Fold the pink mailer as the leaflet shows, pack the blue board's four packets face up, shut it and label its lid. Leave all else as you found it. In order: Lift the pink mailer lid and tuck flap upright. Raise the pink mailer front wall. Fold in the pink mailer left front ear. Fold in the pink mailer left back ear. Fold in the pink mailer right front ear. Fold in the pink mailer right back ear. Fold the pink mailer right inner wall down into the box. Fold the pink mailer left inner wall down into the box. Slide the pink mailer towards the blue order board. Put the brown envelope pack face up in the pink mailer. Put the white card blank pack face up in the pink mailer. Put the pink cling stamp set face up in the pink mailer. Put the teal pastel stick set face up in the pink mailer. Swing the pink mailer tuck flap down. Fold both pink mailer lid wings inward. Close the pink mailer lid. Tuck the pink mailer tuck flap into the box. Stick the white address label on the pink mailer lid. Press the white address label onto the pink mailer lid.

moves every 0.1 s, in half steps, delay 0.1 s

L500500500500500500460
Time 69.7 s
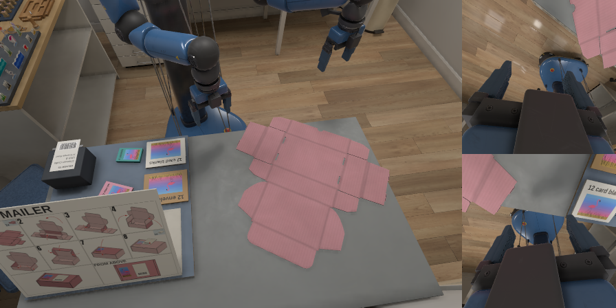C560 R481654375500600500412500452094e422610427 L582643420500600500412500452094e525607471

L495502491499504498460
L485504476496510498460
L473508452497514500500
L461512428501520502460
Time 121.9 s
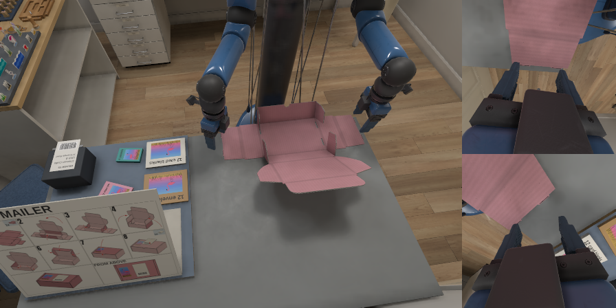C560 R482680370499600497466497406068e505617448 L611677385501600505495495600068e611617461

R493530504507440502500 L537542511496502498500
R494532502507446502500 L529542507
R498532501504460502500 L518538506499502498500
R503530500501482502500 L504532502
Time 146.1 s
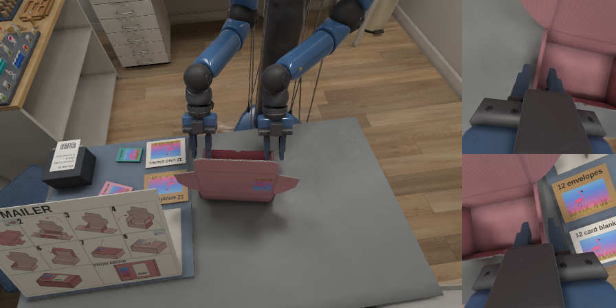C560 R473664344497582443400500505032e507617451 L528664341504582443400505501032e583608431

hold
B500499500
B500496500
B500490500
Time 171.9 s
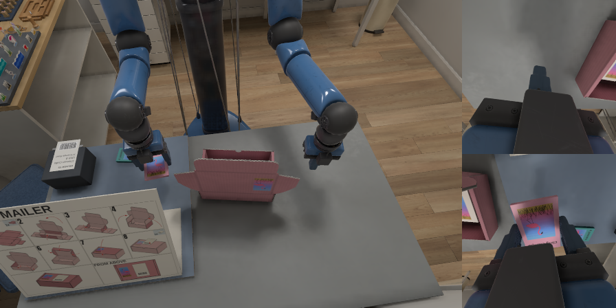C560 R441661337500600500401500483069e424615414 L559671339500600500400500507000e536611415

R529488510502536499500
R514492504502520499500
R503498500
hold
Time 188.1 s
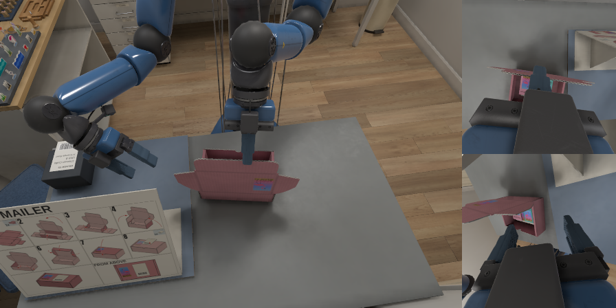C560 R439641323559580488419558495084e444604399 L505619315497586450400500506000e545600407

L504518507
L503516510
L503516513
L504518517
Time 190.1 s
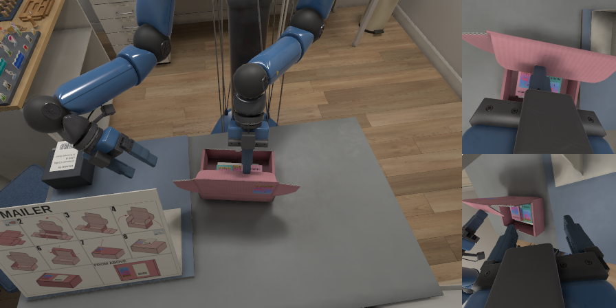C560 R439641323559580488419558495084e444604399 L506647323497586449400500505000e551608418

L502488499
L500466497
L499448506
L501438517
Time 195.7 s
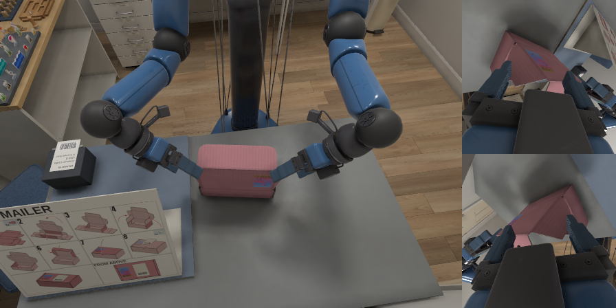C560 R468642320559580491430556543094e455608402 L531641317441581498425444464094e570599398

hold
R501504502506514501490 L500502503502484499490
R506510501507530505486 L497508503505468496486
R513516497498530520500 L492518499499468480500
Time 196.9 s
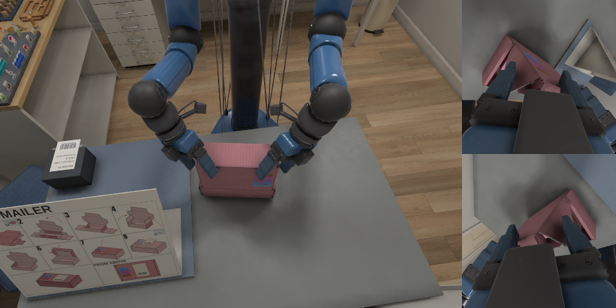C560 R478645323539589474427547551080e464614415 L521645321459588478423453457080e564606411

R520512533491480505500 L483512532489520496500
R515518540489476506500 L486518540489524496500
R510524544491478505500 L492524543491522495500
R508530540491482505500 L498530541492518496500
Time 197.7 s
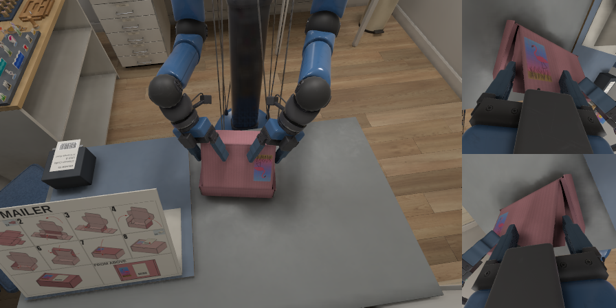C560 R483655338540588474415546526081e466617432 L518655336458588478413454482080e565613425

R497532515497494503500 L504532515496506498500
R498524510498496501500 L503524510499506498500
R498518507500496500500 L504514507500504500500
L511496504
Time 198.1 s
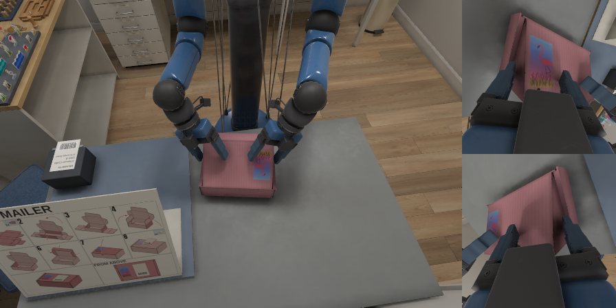C560 R482662342540588474413545521080e466617436 L519662340458588478411455488080e566614429

L517476502497504497514
L508458504490526485500
L496448508482548476500
L490452513479564468500
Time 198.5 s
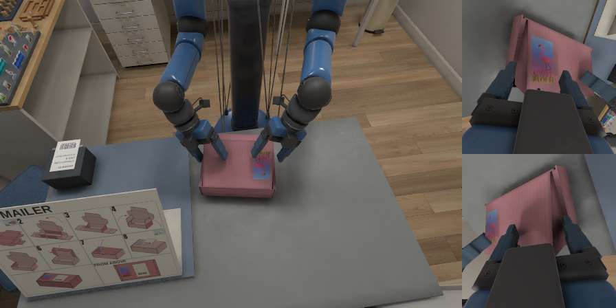C560 R482663342540588475413545520080e466617436 L522658341460589479409459498080e567614430

L488460517478572464500
L485474520479578463500
L484488524482584463500
L483502527486586465500
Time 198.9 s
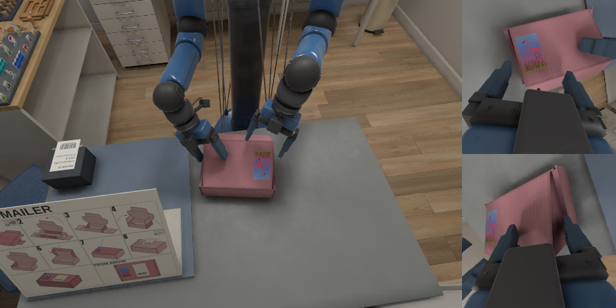C560 R482663342540588475413545520080e466617436 L519649344474595481416487552094e563613428

L484512524491584464500
L485518520492582465500
L488520517496576470500
L492520515500566474500
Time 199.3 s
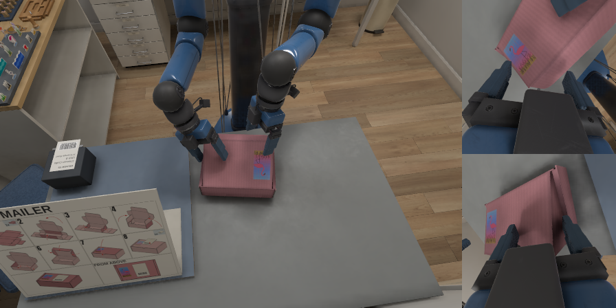C560 R482663342540588475413545520080e466617436 L516651350489598484465511593094e559612427

L495518509501552479500
L498510504501530489500
hold
hold
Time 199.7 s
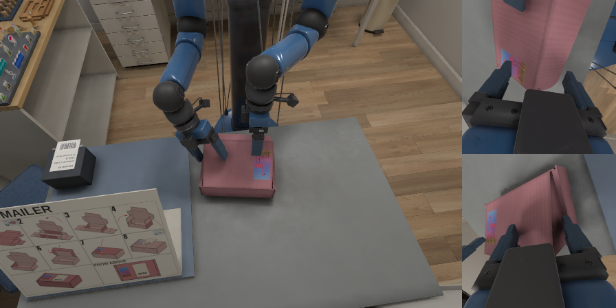C560 R482663342540588475413545520080e466617436 L514655352499599486506514599094e557612426

L501520504503498500500
L501540507503498500468
L500534503
L499520496496500501465
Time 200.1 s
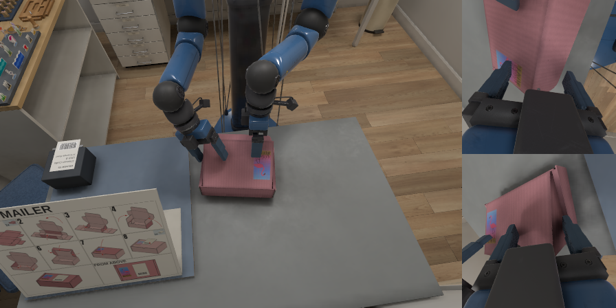C560 R482663342540588475413545520080e466617436 L514659353499599488505512599094e557612427

L498508486487500500500
L499504480479500499464
L500506484472500500500
L501506489469500500486
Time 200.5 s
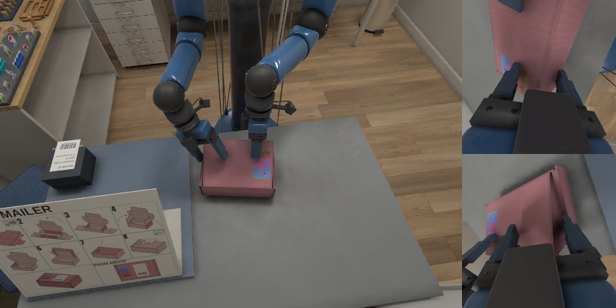C560 R482664342540588475413545520080e466617436 L514662350499598478505522598059e558613429

L501504492470500501500
L501504492473502502497
L501506494477500501500
L500510497482500500500
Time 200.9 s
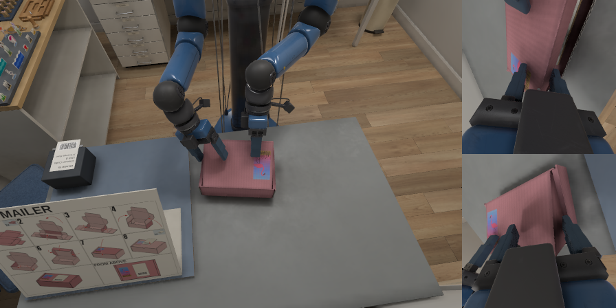C560 R482663342540588475413545520080e466617436 L514663348497590457505543590043e562615437

L501514502483500501500
R500500500 L501518504484500500500
L501522507484500500500
L501522507484500500503
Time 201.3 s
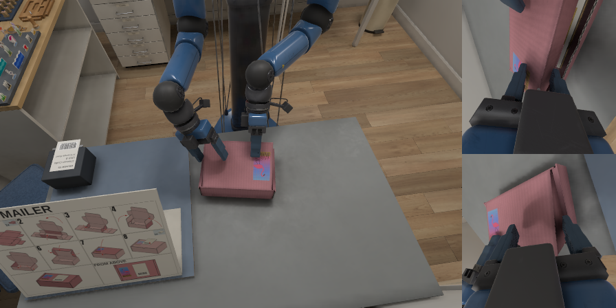C560 R482663342540588475413545520080e466617436 L514665348497584445505555584044e565616442

L501514504490500500500
L500506503
hold
L500502500502500499497
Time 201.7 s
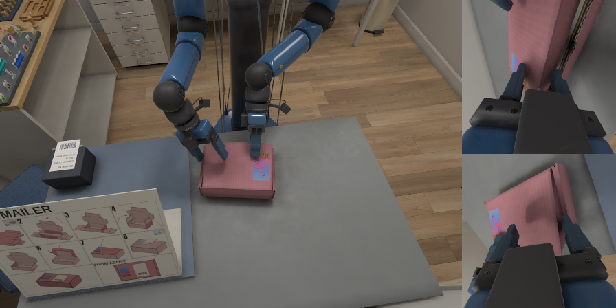C560 R482663342540588475413545520080e466617436 L514668349497579439504561579047e567617446

hold
hold
R493490501 L501498502531500500508
R484478500 L501494504560500497510
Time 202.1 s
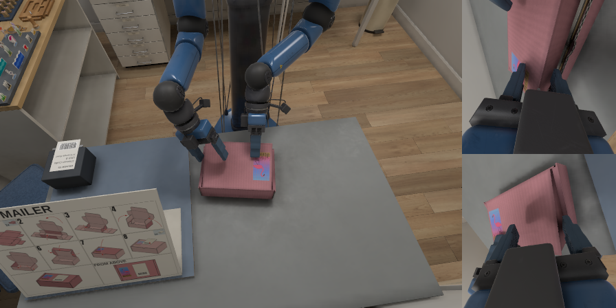C560 R482663342540588475413545520080e466617436 L514669349497581442505558581046e567617445

R476460499 L499496508563502497511
R469442500 L500502513556502498500
R463434502 L500506513548500499500
R462438501 L502512512543500498500
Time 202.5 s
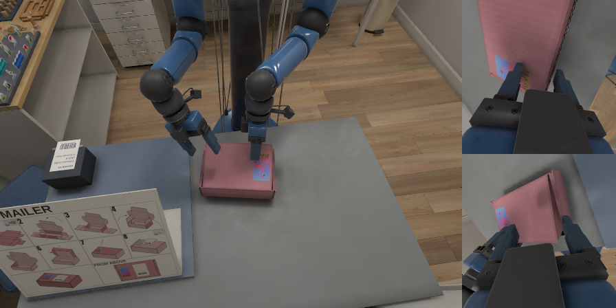C560 R476653343540588475413545520080e466617435 L514668351498598482506519598057e559613431

R476462502 L501516507537500498500
R493488501 L501516504533500499500
R500500500 L500514503523500499500
L501512502513500500500
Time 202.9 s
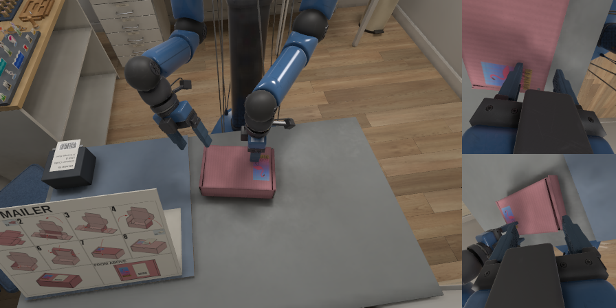C560 R471646343540588475413545520080e465617432 L514671352500600508507492599056e554608418

L501512502
L501512502502500499500
hold
L501502502
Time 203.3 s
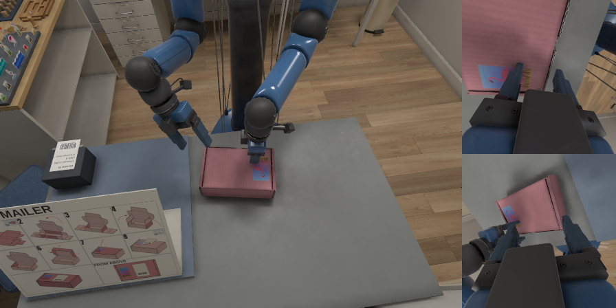C560 R471646343540588475413545520080e465617432 L514673352500599512507488599056e553606415

L501492502
L501478502
L499460498
L500456500
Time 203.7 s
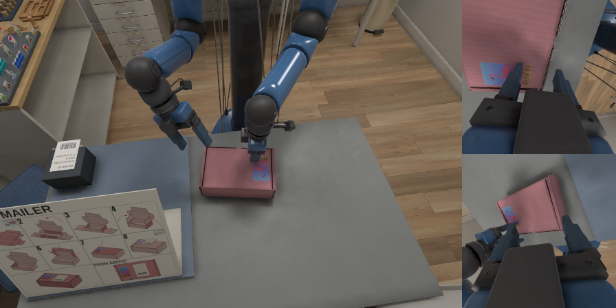C560 R471646343540588475413545520080e465617433 L514670353500599512506488599056e553607415

L500472500
hold
L500498500
hold
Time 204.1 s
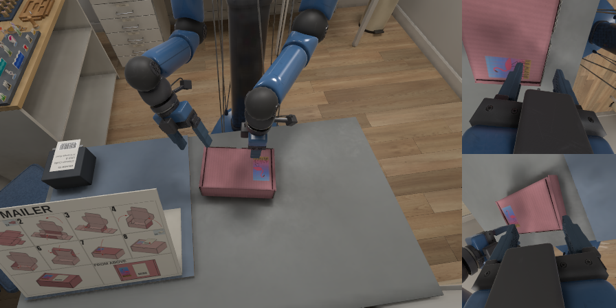C560 R471646343540588475413545520080e465617432 L514665353500599512506488599056e553607415

hold
hold
R501498502
R503498503
hold
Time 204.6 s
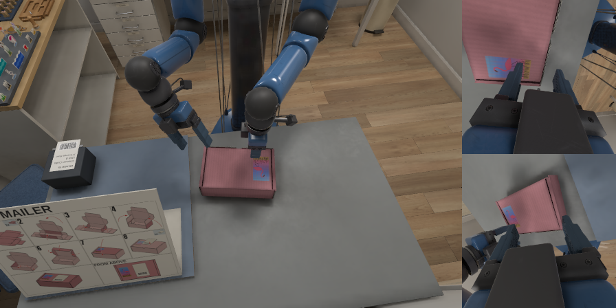C560 R472646343540588475413545520080e465617433 L514665353500599512507488599056e553607415

hold
hold
R493496501502508496460 L503498500497494500500
R484492503504518489460 L506494501494490499500
R474488503506532479460 L510490500492484499500
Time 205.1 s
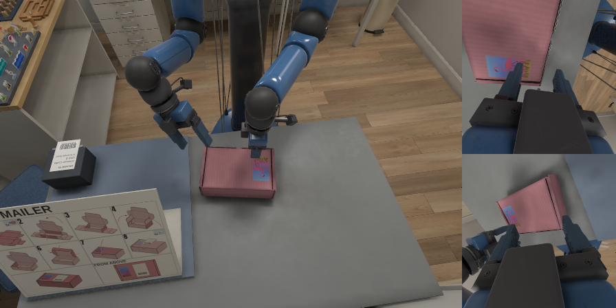C560 R471646343540588474414546523080e465617433 L515664352500599512505488599056e553607416

R464484504509544470500 L517488499490478500500
R455480506509550461460 L523486499487474500500
R450478505511556457461 L526486500486472502500
R447478502511558454500 L530484499486470502500
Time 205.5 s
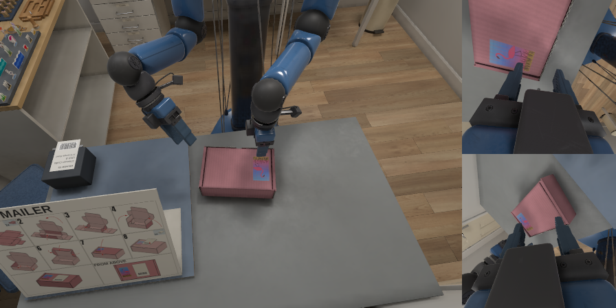C560 R463642344550579465438561549049e465617435 L518662352499600504489496599056e556610420

R447478502510556453500 L533484496486470502500
R444478502507554452500 L533486496486472502500
R443480500508554450500 L534486498487472503500
R440480500506552448500 L537486498487470503500
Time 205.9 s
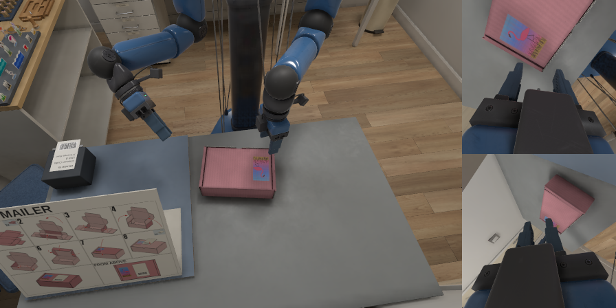C560 R451637345557562447490570571024e465617438 L525658352498600492467507594056e561613427

R439480501506550448500 L539486496487472503500
R436480501505550446500 L540486498488472505500
R435482500501548445500 L540486498487472506500
R433486504500544443500 L541486497487474506500
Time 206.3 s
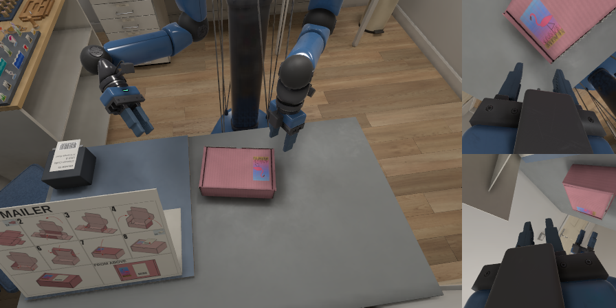C560 R437633345553541426546559566024e467617440 L534655351497598482446514583056e565615433

R430488506498542442500 L541488497488474505500
R428490508498542442500 L541488497488474505500
R428494510497540440500 L541488497488474507500
R428498513494538440500 L541486497488474507500
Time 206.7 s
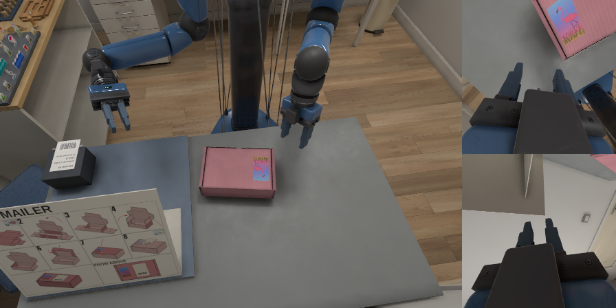C560 R422630347539519410585529543024e467617440 L543652350498596472430518569056e569616440

R427504516493536441500 L543488498488474507500
R427510519491534440500 L543488495488474507500
R427514522490532438500 L543488495488474507500
R428522526490530438500 L541488497486474509500
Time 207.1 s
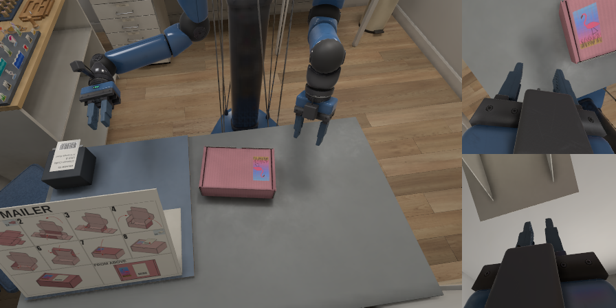C560 R405631350517499401598486517024e467617440 L553650349498593463416519551056e572617446

R429530528490530438500 L541488497486474509500
R433536529489530439500 L541486497486474509500
R437544531489528439500 L541488497488474510500
R439554533487526438500 L540488495488474510500
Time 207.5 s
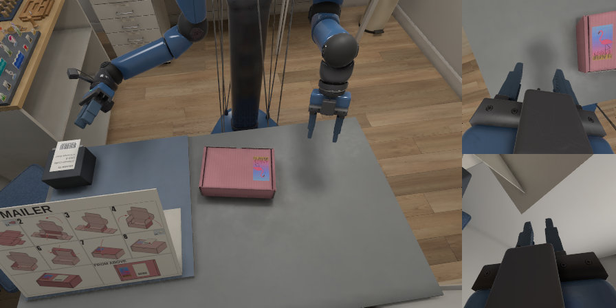C560 R389637357491488401581442499024e466617439 L562647348500588453406517531056e573617451

R443560534487526441500 L537488495485474510500
R450566534488526442500 L536486496485474510500
R454572533488526442500 L534488498486474511500
R463574531488524445500 L530488496486476511500
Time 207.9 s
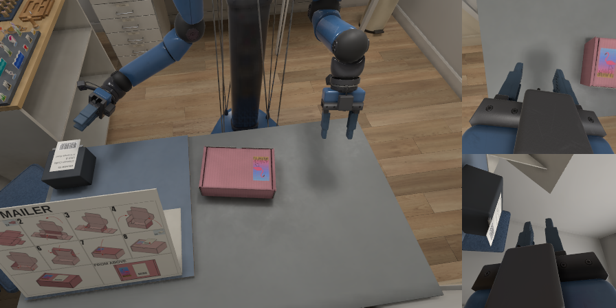C560 R377651365466488407545411495024e463617438 L571644347503583445401510510056e574617456

R472572529490520451500 L526490497488478510500
R479564525492516460500 L520490496488480507500
R486552517496514470500 L513492497489484506500
R492530509499508483500
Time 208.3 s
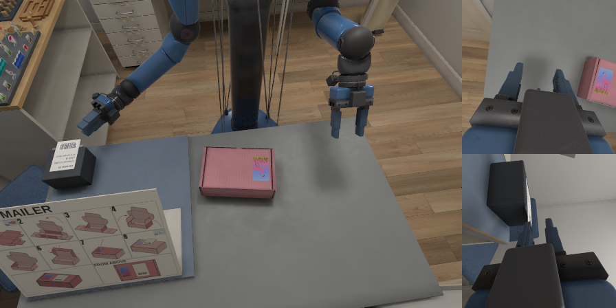C560 R370666371449497414508400499024e459617437 L577642346507578437400502492056e574617460

hold
hold
hold
R486498480
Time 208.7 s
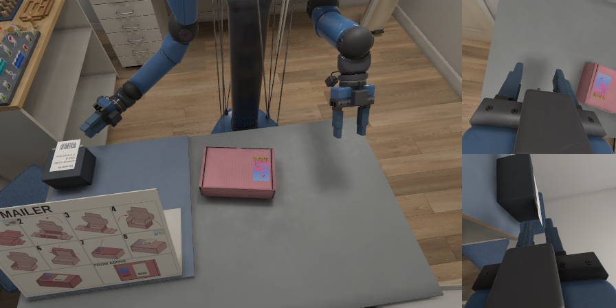C560 R369670372446500416500400500024e458617437 L577641346508576436401501488056e573617461

R474498462
R474500459
R479502465
R485500476
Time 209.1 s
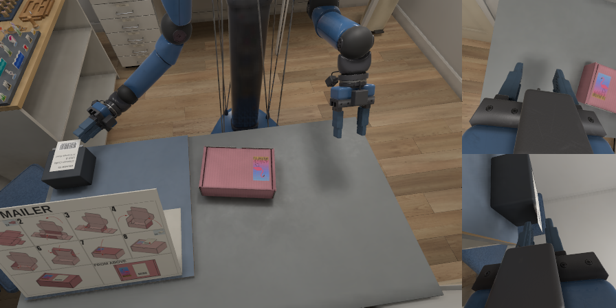C560 R365670366446500416501400499024e452616435 L577641346508576436401501488056e574617461

R491498486500500500476
R496500495
hold
hold
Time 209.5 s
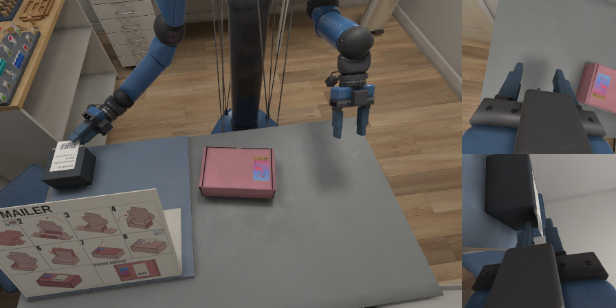C560 R362670362446500416501400499024e448615432 L577641346508576436401501488056e573617461

hold
hold
hold
hold
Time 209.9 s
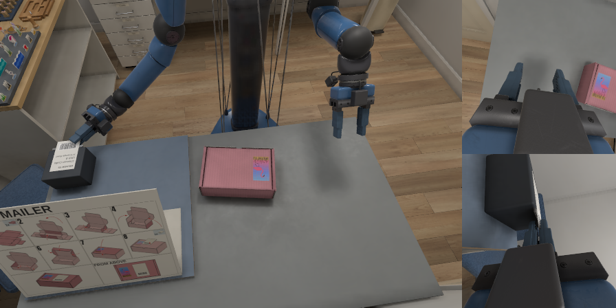C560 R362670362446500416501400500001e448615432 L577641346508576436401501488056e573617461

hold
R501494502
R501482502
R501464504
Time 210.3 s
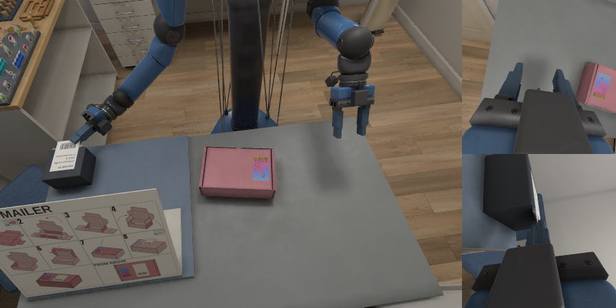C560 R362670362446500416501400500000e449615433 L577641346508576436401501488056e573617461

R499454508
R500450513
R502454509500498503500
R514460486507490515500
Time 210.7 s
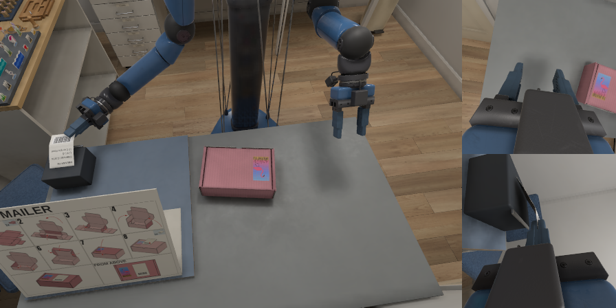C560 R362660364446501416500400499000e457617436 L577641346508576436401501488056e573617461

R532466460517480530500
R545468447522474539500
R552468447524472542500
R557470447526470546500
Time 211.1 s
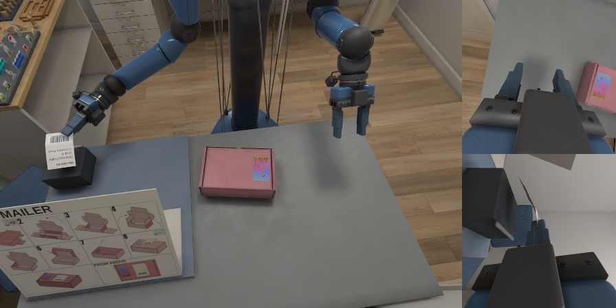C560 R368652357457501410521403489000e460617437 L577641346508576436401501488056e573617461

R560474447527470551500
R560478453526470554500
R561482457526468554500
R559488461526468554500
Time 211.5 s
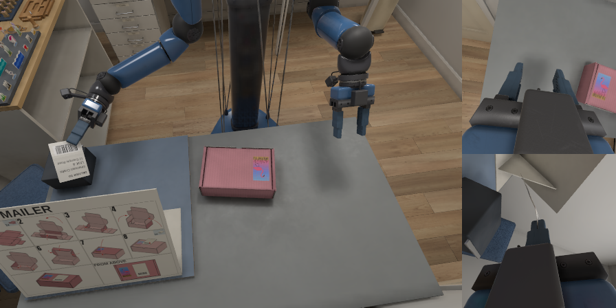C560 R381647345477508403559422479000e462617437 L577641346508576436401501488056e573617461

R560494466528468555500
R558498473526468556500
R556500477527466558500
R554504484527466558500
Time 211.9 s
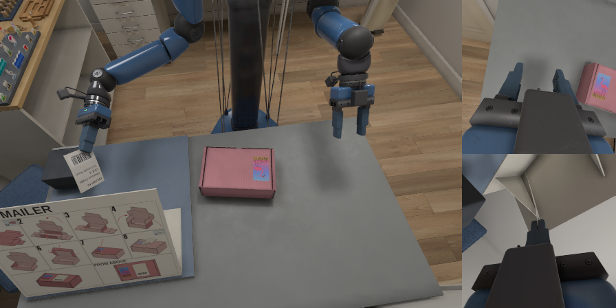C560 R394645337494523403590459485000e464617438 L577641346508576436401501488056e573617461

R551506489526468556500
R548508492526468556500
R543510495526466559500
R540512501526464559500
